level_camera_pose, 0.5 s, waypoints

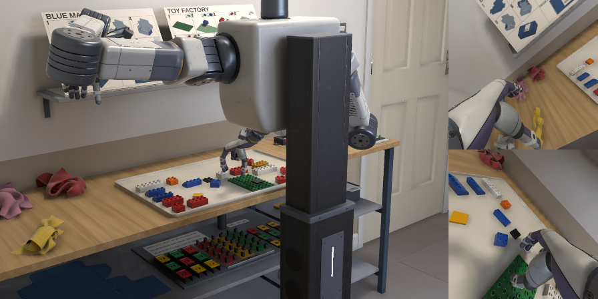R 20 604 1882, -6 100 5, -81 -8 58, 59, tips 15 10 124, 24 83 125, 6 85 125, -10 40 66, -21 38 59. L -375 261 1497, 0 100 0, 59 0 -81, 96, tips 15 12 123, 21 -106 124, 4 -106 125, -13 -107 122, -28 -104 102. Base. Camera 658, -1 27 96, 100 3 0
R505651721494600505419492558059t500500500i500500500m500500500r500500500l500500500 L406565624500600500559500419096t500500500i500500500m500500500r500500500l500500500 B500500500

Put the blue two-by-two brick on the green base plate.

R488652714499600500403499522050t500505500i500497500m500494500l500501500
